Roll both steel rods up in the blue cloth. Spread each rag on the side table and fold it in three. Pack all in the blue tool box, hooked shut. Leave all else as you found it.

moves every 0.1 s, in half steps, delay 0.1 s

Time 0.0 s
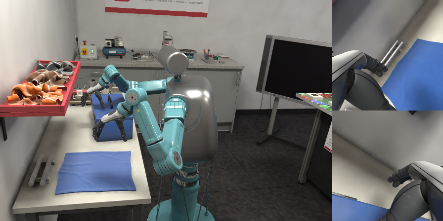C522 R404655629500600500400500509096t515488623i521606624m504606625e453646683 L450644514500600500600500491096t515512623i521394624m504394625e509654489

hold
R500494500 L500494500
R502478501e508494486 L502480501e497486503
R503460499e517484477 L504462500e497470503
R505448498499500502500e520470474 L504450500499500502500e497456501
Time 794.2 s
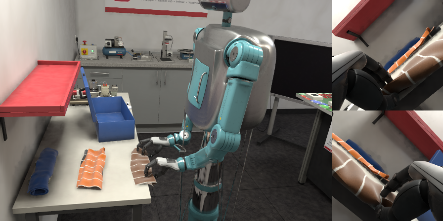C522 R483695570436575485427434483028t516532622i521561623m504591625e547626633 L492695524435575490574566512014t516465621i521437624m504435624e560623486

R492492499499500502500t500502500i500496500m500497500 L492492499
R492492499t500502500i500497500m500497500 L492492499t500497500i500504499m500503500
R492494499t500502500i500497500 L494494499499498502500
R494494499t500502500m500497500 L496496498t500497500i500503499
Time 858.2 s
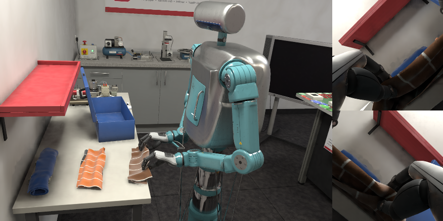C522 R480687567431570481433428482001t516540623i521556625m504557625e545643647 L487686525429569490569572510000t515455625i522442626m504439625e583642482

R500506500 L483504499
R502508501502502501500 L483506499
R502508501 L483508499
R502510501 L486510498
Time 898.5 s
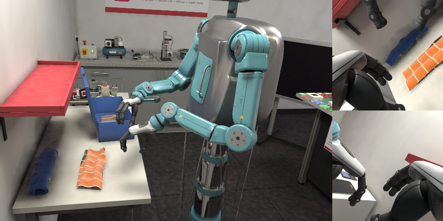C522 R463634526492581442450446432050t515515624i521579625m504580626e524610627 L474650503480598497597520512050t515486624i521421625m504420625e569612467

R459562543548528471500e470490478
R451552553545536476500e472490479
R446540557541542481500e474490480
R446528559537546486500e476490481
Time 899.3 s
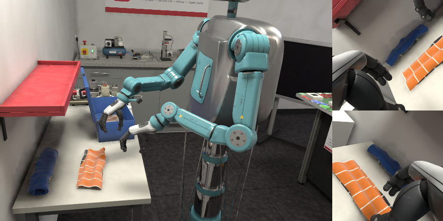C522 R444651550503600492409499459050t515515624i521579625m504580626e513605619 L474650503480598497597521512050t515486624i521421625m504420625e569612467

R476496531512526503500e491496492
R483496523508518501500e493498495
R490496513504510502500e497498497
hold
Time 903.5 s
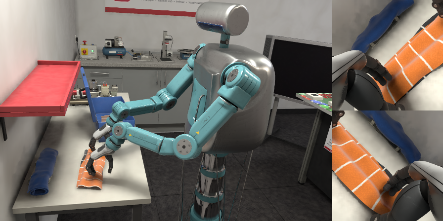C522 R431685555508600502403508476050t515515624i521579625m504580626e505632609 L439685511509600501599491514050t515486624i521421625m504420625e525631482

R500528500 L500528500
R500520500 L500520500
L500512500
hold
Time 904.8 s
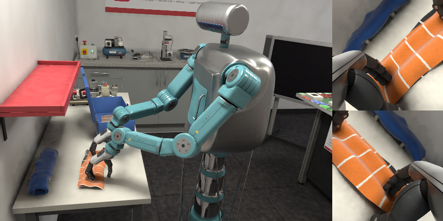C522 R433690555507600502403507476050t515514624i521580625m504580625e507633609 L440690512507600501599493514051t515486624i521420625m504420625e526632484

R538506508i500500501 L540510504
R542506510m500499500 L543510506
R542508510 L545510507
R540508509i500499500 L543508506i500501500m500501500
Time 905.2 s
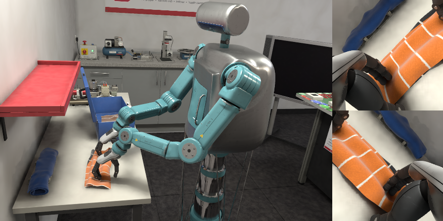C522 R439690556507600502403507476051t515514624i521581626m504580625e512637612 L446690513507600501599493514051t515486624i522420625m505419625e532635482

R535508509i500498500 L539508506
R531508509 L533510506i499502500m499502500
R524508506m499498500 L525508502m499501501
R515508505 L517508501m499501501
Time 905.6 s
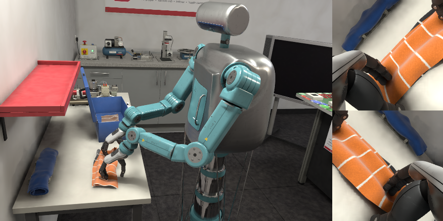C522 R446690558506600502403507476051t515514624i521580626m504580625e517639616 L454690515507600501599493514050t515486624i521420625m504420625e537638481

R509508504i500498499 L511508500
R507508503
Rm500499500
R504506502502500496500
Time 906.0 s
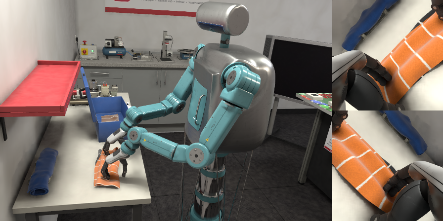C522 R448691558507600502403507476049t515514624i521579625m504579625e518640617 L455690515507600501599493514050t515486624i521421625m504421625e539639480

hold
Rm501500500 Lm501500501
R507506503 L509510500i501501501
R513506506m501501500 L515510500
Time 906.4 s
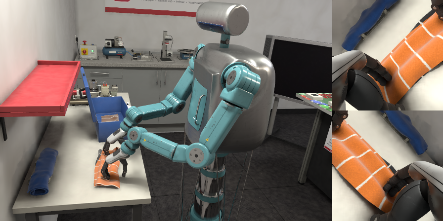C522 R448690558507600502403508476049t515514624i521579625m504578625e518639617 L455690515507600501599493514050t515486624i521421625m504421625e539639480

R519506506499500497500 L523510502
R527506508i500500501 L531510503i500501500
R540506509m500501501 L543510506m500501500
R552506510 L556510507
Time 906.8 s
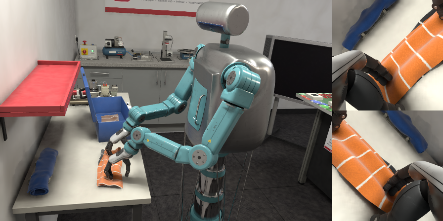C522 R452690559507600502403507476050t515514624i521580625m505579625e520640618 L459690515507600501599493514050t515486624i521421626m505420626e541640479

R562506514 L568510510i500501499e545512487
R570508515 L573510513e548512486
R570508515502500496500m499499500e541508531 L573510513
R568508515i500498500e540504529 L571508512m499500500
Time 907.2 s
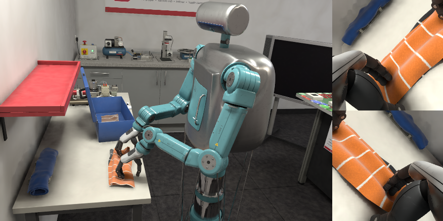C522 R464690561507600501403507476051t515514624i521580626m504580625e529643624 L472690518507600501599493514049t515486624i521421625m504421625e551642477

R562508514501500498500e543504526 L565508511501500498500
R556508512501500503500m500499500e546502525 L559510511499500502500
R550512511498500510500e550502526 L551512507498500510500
R543514510496500518500i500499499e555498529 L545514507497498516500m500499500
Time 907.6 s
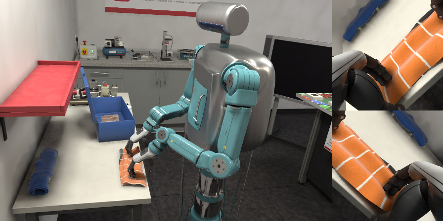C522 R476691564504600501403504476050t515514624i521579626m504580625e537644629 L484691520504600501599496514050t515486624i521421625m504421625e561644475

R537516510494500524500m500499500 L541518505496498524500m500499500
R534518508494500528500 L537520505496500529500i500501500m500500501
R530520507493502532500 L533522504494500533500
R525520507492502534500 L527522503494500534500
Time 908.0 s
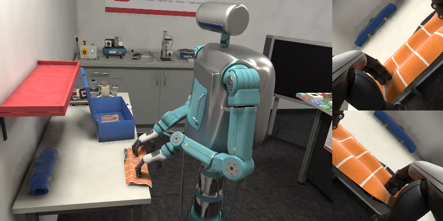C522 R482692565484599496404484476050t515514624i521579625m504580625e549643635 L490692521483599498598517514051t515486624i521420625m504419625e573644474

R522520505491500535500 L523524502494500534500
R517520505491500535500m501496500 L519524502495500535500m500504501
R514520504491500535500e545496492 L517524501495500535500m500506500e524498506
R512522503491500535500i500498501e528498491 L514524502495500535500i499502501m500507500
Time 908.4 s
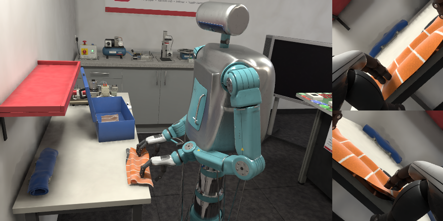C522 R484695566459591490412458479051t515514624i521580625m504582625e563642635 L493695522457590494589543513053t515486624i521419625m504416626e583643475

R510522502492500534500m500495500 L511522500494500533500m500509499
R510520502493500532500 L508522501495500531500i499504500
R506518501492500527500m500494500 L506520501497500527500i500505500m501510499
R502516501495498522500m500493500 L504516500497500521500i500506499m501510498
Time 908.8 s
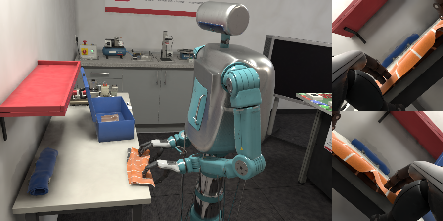C522 R485697566437576485426436482052t515514624i521582626m504582626e565642634 L493697522436576490575565511054t515486624i521418626m504417626e584644477

R502512501496498514500i500495500m500493499 L503514499499502513500m501511498
Rm500493499 Li500507500
Ri500495499 L503510499501500498500i500506500m500510498
Rm500493499 Li500506500m500510498
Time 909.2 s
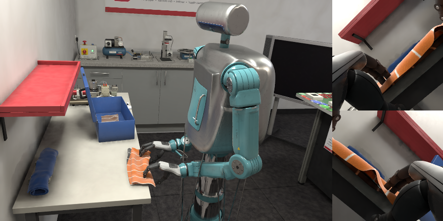C522 R485698565430570482432428483051t515514624i521580626m504580626e562643633 L493698522429569490569572510051t515486624i521420626m504419626e581645478

Ri500495499 Lm500511498
Rm500493498
Li500506499
R502506501t500505500i500499500m500497499 L504508500t500496500i500502499m500503499
R502504501i500500501m500499500 L504506500i500501500m500501500
R504502502i500501500m500500501 L503504499t500496500i500500501
R502500501t500504500m500500501 L503500499t500496500i500501500m500501500
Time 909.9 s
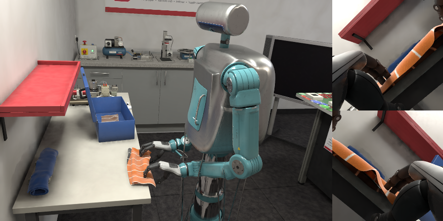C522 R485698565431570482432429483048t515517624i521580625m504580625e562643633 L493698522429570490569572510050t516483624i521419625m504418625e581645478

R502498501t500504500m500499500 L501498498i500501500m500501500
R500496500 L501498498t499497501i500500499
R499494502t500503500 L500496500t499497500
R497494501t500503500 L498496499
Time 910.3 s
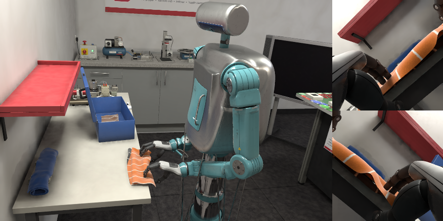C522 R485697565431571483431429483044t515522624i521581625m504581626e563642633 L494697522430570490570571510046t516480624i521419625m504418626e582644478

R498496499t500503500 L496496498t500496500
R496496498t500503500 L496496498i500500501
R496496498t500503500 L496496498
R496496498t500503500 L496496500t500497500
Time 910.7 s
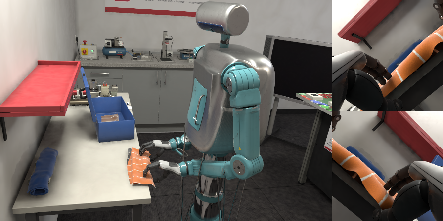C522 R485696565431571483431429483041t516525624i521581625m504580626e563642634 L493697522430571490570571510042t515476624i521419625m504419626e582644478

R496496498t500503500 L496496500t500497500
R496496498t499503500 L496496500t500496500
R496498500t499503500 L496496498
R496498500t500503500 Lt500497500
